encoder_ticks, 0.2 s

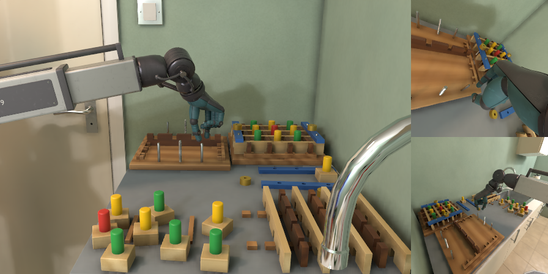R joints 3 100 136 21 -71 -37, 736 43 1030, -3 -1 -100, 84 54 -3, 3, tips 15 32 122, 16 64 122, 6 36 87, -9 31 78, -19 32 70. Torso joints 629. Base. Camera 467 -958 1338, 25 92 -29, 96 -26 1
2079,3182,136,2288,1241,1629,3,15,32,122,16,64,122,6,36,87,-9,31,78,-19,32,70,629,0,0,2048

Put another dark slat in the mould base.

2112,3183,128,2246,1272,1706,3,15,32,122,16,64,122,7,37,87,-9,31,77,-18,32,71,629,0,0,2048
